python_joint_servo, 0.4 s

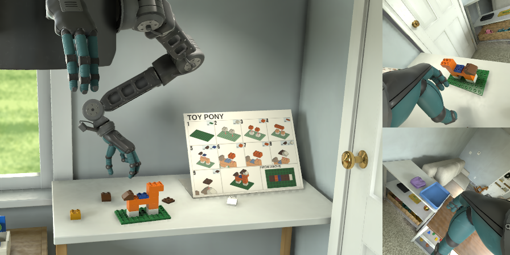R joints 95 28 -78 88 -118 86 -121, 632 -72 1355, 0 0 -100, 100 0 0, 96, tips 15 -12 123, 21 106 124, 4 106 125, -13 107 122. L joints -53 46 -71 111 116 94 -28, -132 237 892, 2 0 -100, -66 -75 -1, 57, tips 15 -11 124, 23 -83 125, 6 -82 125, -10 -40 66. Torso joints 635. Base. Camera 1579 -300 1535, -88 40 -26, 41 91 3
right.servo_j([1.657, 0.483, -1.359, 1.543, -2.058, 1.494, -2.116])
right.gripper.move(0.096)
right.move_thumb(0.015, -0.012, 0.123)
right.move_index(0.021, 0.106, 0.124)
right.move_middle(0.004, 0.106, 0.125)
right.move_ring(-0.013, 0.107, 0.122)
left.servo_j([-0.923, 0.801, -1.243, 1.936, 2.023, 1.643, -0.491])
left.gripper.move(0.057)
left.move_thumb(0.015, -0.011, 0.124)
left.move_index(0.023, -0.083, 0.125)
left.move_middle(0.006, -0.082, 0.125)
left.move_ring(-0.010, -0.040, 0.066)
torso.move(0.635)
base.move(0.000, 0.000, 0.000)

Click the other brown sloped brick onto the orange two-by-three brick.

right.servo_j([1.657, 0.482, -1.360, 1.542, -2.059, 1.494, -2.116])
left.servo_j([-0.964, 0.565, -1.140, 1.741, 2.169, 1.641, -0.216])
left.move_index(0.023, -0.082, 0.126)
left.move_ring(-0.010, -0.041, 0.066)
